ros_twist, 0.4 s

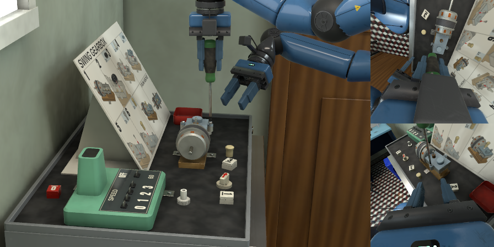R 573 -160 100, 38 74 -55, 89 -45 0, 42. L 625 -73 214, -4 2 -100, 99 10 -3, 30. Base. Camera 428 1333 596, 17 -92 -35, -98 -18 2

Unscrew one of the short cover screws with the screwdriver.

right_twist: {linear: {x: 0.000, y: 0.000, z: 0.000}, angular: {x: 0.00, y: 0.00, z: 0.00}}
right_gripper: {position: 0.042}
left_twist: {linear: {x: 0.008, y: -0.003, z: 0.029}, angular: {x: -0.03, y: 0.01, z: -0.48}}
left_gripper: {position: 0.000}
cmd_vel: {linear: {x: 0.000, y: 0.000}, angular: {z: 0.000}}
